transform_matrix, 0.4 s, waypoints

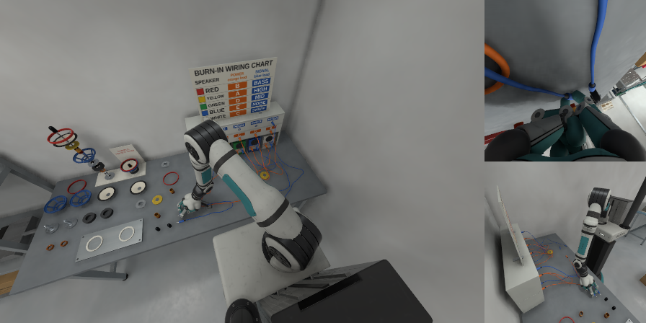R 431 363 3, -10 62 -78, -14 76 63, 37, tips 0 40 60, -15 10 71, 12 16 146, -12 16 146, 11 0 75. Base. Camera 13 164 918, 57 -20 -80, -33 -94 0
matrix: -0.985 -0.137 -0.104 0.431 -0.172 0.764 0.622 0.363 -0.006 0.631 -0.776 0.003; gripper: 0.037; thumb: 0.000 0.040 0.060; index: -0.015 0.010 0.071; middle: 0.012 0.016 0.146; ring: -0.012 0.016 0.146; little: 0.011 0.000 0.075
base: 0.000 0.000 0.000

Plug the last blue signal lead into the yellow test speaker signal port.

matrix: -0.984 -0.136 -0.116 0.431 -0.178 0.767 0.617 0.363 0.005 0.627 -0.779 0.002; gripper: 0.014; thumb: 0.000 0.036 0.084; index: 0.006 -0.002 0.024; middle: -0.001 0.001 0.135; ring: 0.002 0.001 0.134; little: -0.005 0.005 0.020
